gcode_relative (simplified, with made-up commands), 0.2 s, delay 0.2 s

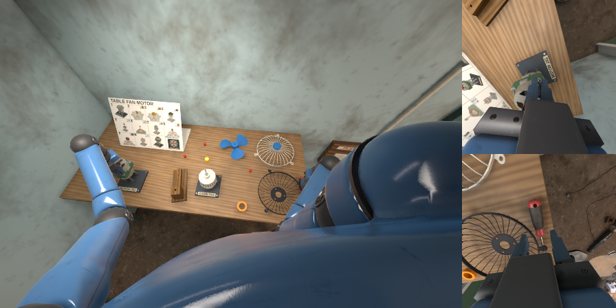R 268 -511 890, 4 -2 -100, -52 -86 -1, 46. L 612 344 983, 1 -1 -100, -48 88 -1, 8. Base. Camera 95 -24 1697, 50 -19 -84, -35 -94 0

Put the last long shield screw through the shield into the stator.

T2 G91 G1 X0.2 Y-0.1 Z-5.8 A0.0 B0.0 C0.0 S0.4
